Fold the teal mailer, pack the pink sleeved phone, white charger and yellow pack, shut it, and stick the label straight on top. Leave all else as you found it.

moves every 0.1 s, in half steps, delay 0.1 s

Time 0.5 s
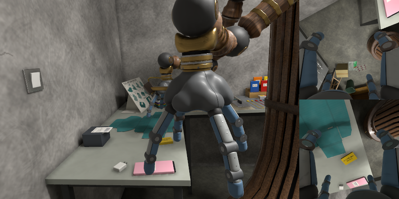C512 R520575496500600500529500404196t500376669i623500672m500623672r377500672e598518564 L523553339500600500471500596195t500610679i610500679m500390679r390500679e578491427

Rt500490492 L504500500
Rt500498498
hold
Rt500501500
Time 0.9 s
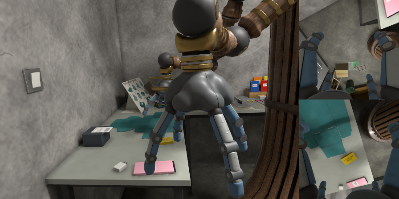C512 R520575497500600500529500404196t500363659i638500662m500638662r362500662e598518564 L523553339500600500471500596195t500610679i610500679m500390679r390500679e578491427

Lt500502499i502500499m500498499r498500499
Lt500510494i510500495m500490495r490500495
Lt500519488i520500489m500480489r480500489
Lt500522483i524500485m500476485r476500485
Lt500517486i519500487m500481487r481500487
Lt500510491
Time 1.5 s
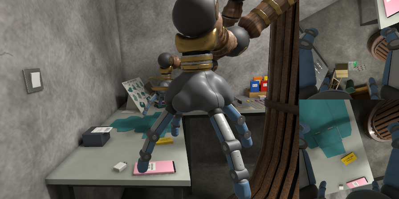C512 R520575497500600500529500404196t500363659i638500662m500638662r362500662e598518564 L523553339500600500471500596195t500632664i631500667m500369667r369500667e578491427

Lt500503497m500496497r496500497
hold
Rt500501500i499500500m500499500r501500500 Lt500497502i499500500m500501500r501500500
Rt500507506i493500504m500493504r507500504 Lt500492508i493500504m500508504r508500504
R502498498500496500500t500512510i488500507m500488507r512500507 L502498498500496500500t500488511i488500508m500513508r513500508
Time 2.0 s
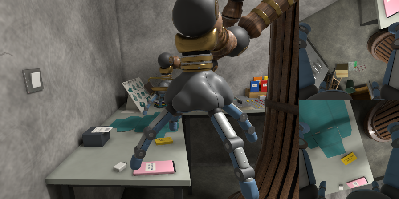C512 R520575497500600500529500404196t500363659i637500662m500637662r363500662e598518564 L523553339500600500471500596195t500637659i637500662m500363662r363500662e578491427

Rt500510509i487500508m500487508r513500508 Lt500489509i487500508m500513508r513500508
Rt500509507i490500507m500490507r510500507 Lt500488508i490500506m500510507r510500507
Rt500509507i490500507m500490507r510500507 L504500498t500490507i491500506m500511507r511500507
Rt500509506i487500508m500487508r513500508 Lt500491506i489500507m500512508r512500508
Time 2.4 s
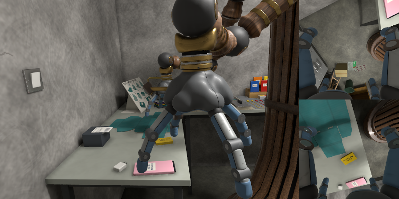C512 R520575496501600500531500405196t500376670i624500670m500624670r376500670e598518564 L523553339500600500470500595195t500622671i623500671m500377671r377500671e578491427

Rt500509506i486500507m500486507r514500507 Lt500492505i488500507m500513506r513500506
Rt500509505i487500504m500487504r513500504 Lt500492504i487500505m500513504r513500504
Rt500508503i488500501m500488501r512500501 Lt500492501i487500502m500512501r512500501
R506496498t500507501i488500500m500488500r512500500 L504498498t500493500i489500500m500511500r511500500
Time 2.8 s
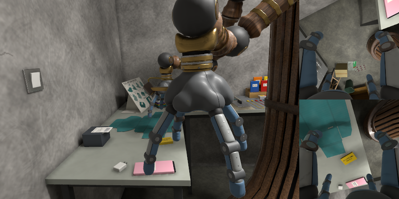C512 R520574496500600500531500405196t500389678i606500679m500606679r394500679e598518564 L523553339500600500470500595195t500609679i608500679m500394679r394500679e578491427

Rt500507500i488500500m500488500r512500500 Lt500495500i489500500m500512500r512500500
Rt500507500i488500500m500488500r512500500 L504498498t500495500i488500500m500512500r512500500
Rt500509500i488500500m500488500r512500500 Lt500491500i488500500m500512500r512500500
Rt500510500i488500500m500488500r512500500 Lt500490500i488500500m500512500r512500500
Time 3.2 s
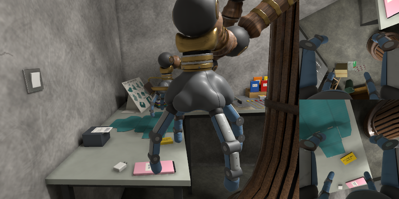C512 R520574496500600500530500405172t500399679i590500679m500590679r410500679e598518564 L523553339500600500470500595172t500601679i592500679m500410679r410500679e578491427

Rt500510500i488500500m500488500r512500500 Lt500490500i488500500m500512500r512500500
Rt500510500i488500500m500488500r512500500 Lt500491500i488500500m500512500r512500500
Rt500510500i488500500m500488500r512500500 L502498498t500491500i488500500m500512500r512500500
Rt500510500i488500500m500488500r512500500 L500498498500504502500t500490500i488500500m500512500r512500500
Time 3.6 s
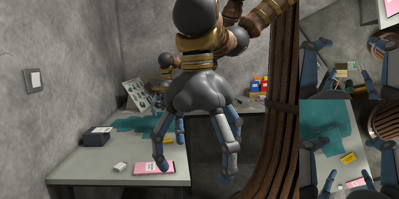C512 R520574496500600500531500405143t500413679i575500679m500575679r425500679e598518564 L523553339500600500470500595143t500587679i577500679m500424679r424500679e578491427

Rt500510500i495500500m500495500r505500500 L498496498500506502500t500489500i488500500m500512500r512500500
Rt500511500i495500500m500495500r505500500 L496496498500508502500t500489500i488500500m500512500r512500500
Rt500510500i496500500m500496500r504500500 L494494498498510502500t500490500i488500500m500512500r512500500
Rt500511500 L494494498498510502500t500490500i488500500m500512500r512500500
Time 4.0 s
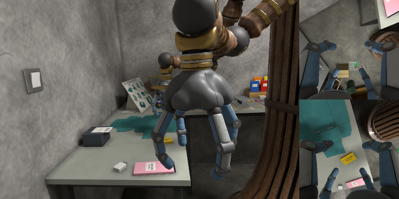C512 R520574496500600500531500405121t500427679i567500679m500567679r433500679e598518564 L522552338499600499475500597115t500574679i563500679m500439679r439500679e579491426

Rt500502500i495500500m500495500r505500500 L492494497498512502500t500488500i488500500m500512500r512500500
Rt500501500i499500500m500499500r501500500 L490494497498516502500t500488500i488500500m500511500r511500500e503508488
Rt500501500i499500500m500499500r501500500 L488492497498518502500t500488500i495500500m500505500r505500500e505510486
Rt500507499i493500499m500493499r507500499 L486492499498520502500t500488500i495500500m500504500r504500500e503506488
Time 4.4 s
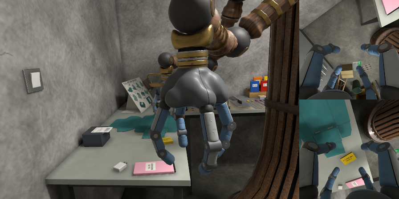C512 R520574496500600500531500405112t500432679i563500679m500563679r437500679e598518564 L519551338498600497485502599086t500559679i548500679m500453679r453500679e579493425

Rt500503500i501500500m500501500r499500500 L484490501496522502500t500488500e503504490
Rt500502500 L484490501496522502500t500498499i493500499m500506499r506500499e505506490
L484490501496526502500t500499500i499500500m500501500r501500500e503508488
L484492503496528502500t500497499i498500499m500502499r502500499e503508488
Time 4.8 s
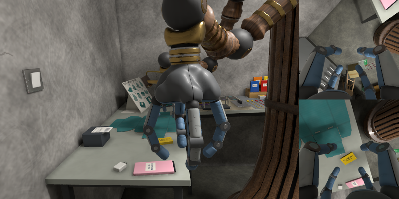C512 R520574496500600500531500405106t500436679i562500679m500562679r438500679e598518564 L515549338497600495500505600072t500548679i544500679m500456679r456500679e580494424

L482492503496530504500t500491499i493500498m500507498r507500498e505508486
L480492505496532502500t500500501i502500500m500498500r498500500e505508486
L479494509496534502500t500500501m500496501r496500501e505508484
L479494511496536502500e507510486
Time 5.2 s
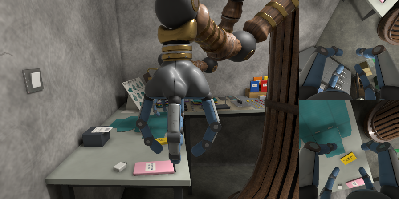C512 R520574496500600500531500405108t500437679i564500679m500564679r436500679e598518564 L510548339495600493526509596066t500545679i541500678m500459678r459500678e582497421

L479494513496536500500i502500501e507510486
L481496517496538500500e507512484
L481498519496542500500e509512487
L481500521494544500500e511512487
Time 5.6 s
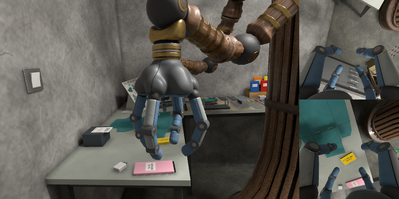C512 R520574496500600500531500405108t500437679i564500679m500564679r436500679e598518564 L505547343493599491553511584070t500545679i545500679m500455679r455500679e585500419

L480502523494546498500e511512485
L482506527496548498500e511512485
L484510529496548498500e513514485
L486514531496550498500e515514483
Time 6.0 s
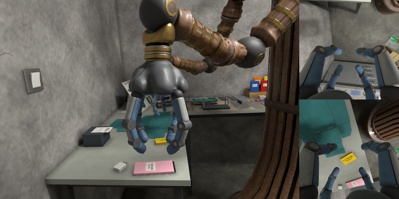C512 R520574496500600500531500405108t500437679i564500679m500564679r436500679e598518564 L500548349492599490580513559070t500545679i545500679m500455679r455500679e588503416

L488520531498552498500e517518479
L490526531502552502500e522520475
L494532530506550506500e528524474
L499534522507544511500e530524470
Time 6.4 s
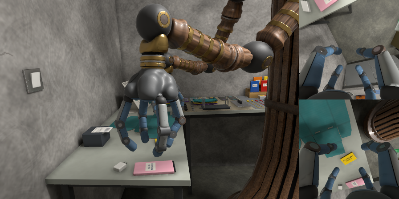C512 R520574496500600500531500405108t500437679i564500679m500564679r436500679e598518564 L496553356488599493596513523070t500545679i545500679m500455679r455500679e594508411

L501534512511534515500e532526470
L502528504515524517500e530524470
L502520496517516521500e532522470
L505514490518508523500e534520470
